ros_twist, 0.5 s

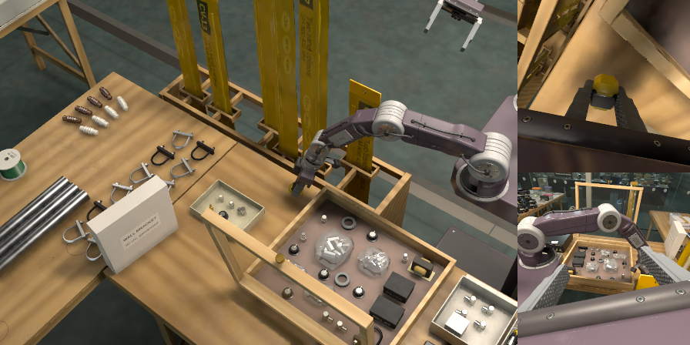R 354 -65 510, -10 95 -30, 95 18 27, 110. L 594 375 49, 30 14 -95, -43 90 0, 33. Camera -222 1411 1763, 44 -46 -77, -78 -63 -7

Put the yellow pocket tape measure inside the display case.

right_twist: {linear: {x: -0.001, y: -0.001, z: 0.000}, angular: {x: 0.00, y: 0.00, z: 0.00}}
right_gripper: {position: 0.110}
left_twist: {linear: {x: -0.114, y: 0.072, z: 0.121}, angular: {x: 0.00, y: -0.01, z: -0.44}}
left_gripper: {position: 0.000}
